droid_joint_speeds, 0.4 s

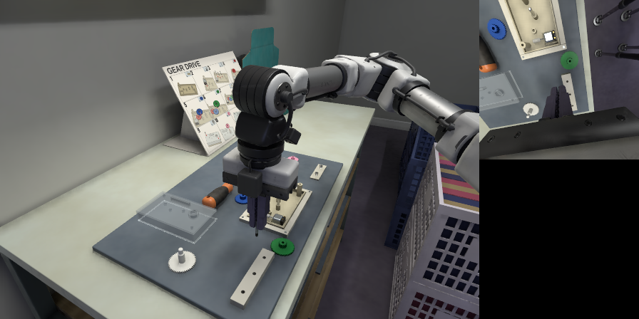R joints 50 101 -77 127 -74 93 -14, 598 95 94, 0 0 -100, -100 -4 0, 3. Torso joints 549. Camera 422 442 418, 46 -75 -47, -85 -52 0

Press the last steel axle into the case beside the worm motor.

[0.50, -0.10, 0.05, -0.10, -0.06, 0.12, -0.60, 1.00, 0.000]
